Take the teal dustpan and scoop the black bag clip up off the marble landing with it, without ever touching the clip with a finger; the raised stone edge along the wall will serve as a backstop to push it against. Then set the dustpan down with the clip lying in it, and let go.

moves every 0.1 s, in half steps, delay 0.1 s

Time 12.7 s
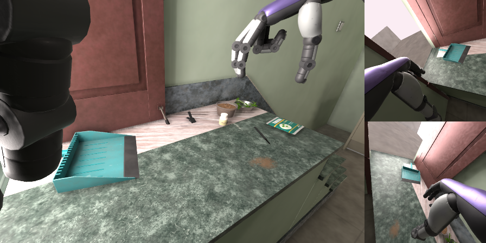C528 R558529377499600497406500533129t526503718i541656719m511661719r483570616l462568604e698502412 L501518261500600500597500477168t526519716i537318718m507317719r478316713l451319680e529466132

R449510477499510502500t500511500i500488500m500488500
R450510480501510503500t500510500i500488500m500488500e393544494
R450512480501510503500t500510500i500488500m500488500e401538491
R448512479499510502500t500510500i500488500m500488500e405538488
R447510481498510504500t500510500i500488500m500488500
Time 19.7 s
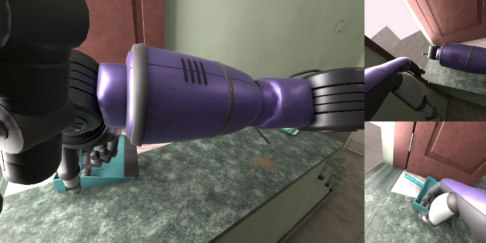C528 R429594334480598494472500596019t526560717i541605719m511605719r483570615l463568604e576532331 L501517261500600500597500477168t526519716i537318718m507317719r478316713l451319680e529466133

R503496499
R503498499t500504500i500496500m500495500
hold
Ri500496500m500495500
Rt500503500i500496500m500495500
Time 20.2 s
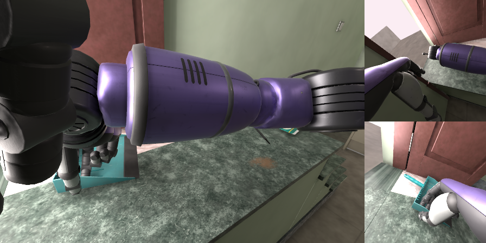C528 R429594334480598494472500596013t526562717i541602719m511601719r483570616l463568604e576532331 L501517261500600500597500477168t526519716i537318718m507317719r478316713l451319680e529466133

Rt500503500i500496500m500495500
Ri500496500m500495500
Rt500503500i500496500m500500499
Rt500503500i500496500
Rt500503500i500495500m500502500
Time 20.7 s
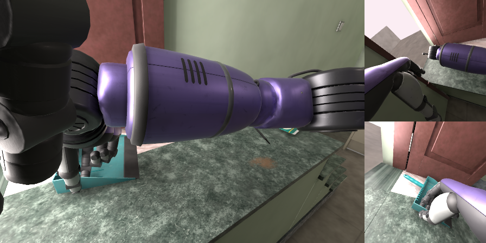C528 R429594334480598494472500596003t527567717i541595719m511597719r483570616l463568604e576532331 L501517261500600500597500477168t526519716i537318718m507317719r478316713l451319680e529466133

Rt500503500i500498500
Rt500504499i499497499m500498500
Rt501517494i498492496m499492496r500501496l501501496
Rt503529488i497485494m499487493r500500495
Rt504532487i496483493m499487493r500500495l502501495
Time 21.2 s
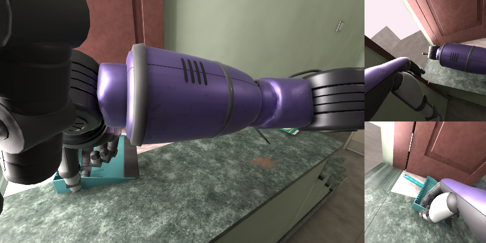C528 R429595334480598494472500596000t526570717i541594719m511595718r483571613l463569602e576532331 L501517261500600500597500477168t526519716i537318718m507317719r478316713l451319680e529466133

R503496499500500500500r500500495l501501496
Ri496483493m499487494r500500495l501501496
Rr499501495l500501496
Rr499501495l500501496
Rr499501495l500501496
